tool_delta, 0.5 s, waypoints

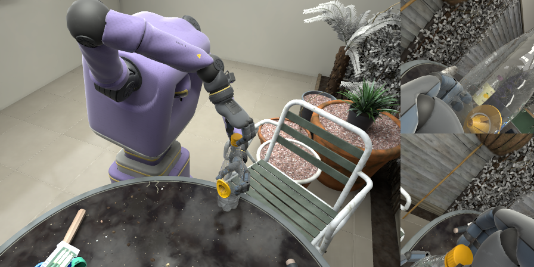R 110 497 600, 0 100 1, 70 1 -71, 22, tips 17 18 105, 26 55 106, 7 55 106. L 100 684 597, -70 7 -71, -71 1 70, 58, tips 17 -5 106, 26 -79 107, 7 -79 107. Camera 1515, 1 63 78, 100 -2 0

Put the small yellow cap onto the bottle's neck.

R499501503501499584485t509533487i500479490m500487495 L501499501500500500485t500476498i500520498m500510500
